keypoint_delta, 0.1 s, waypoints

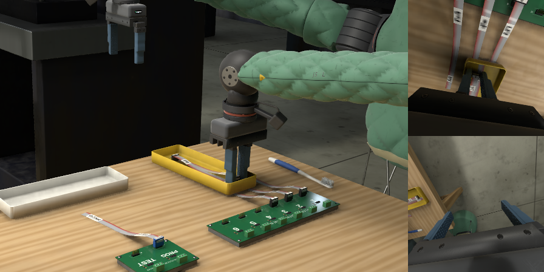R -174 325 1605, 0 100 0, -60 0 80, 110. L 83 490 1251, 0 100 0, -75 0 -66, 21. Camera 511, 1 31 95, 100 -4 0

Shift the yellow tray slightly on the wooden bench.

R500500500500499500500499500 L492475503500501500500501500
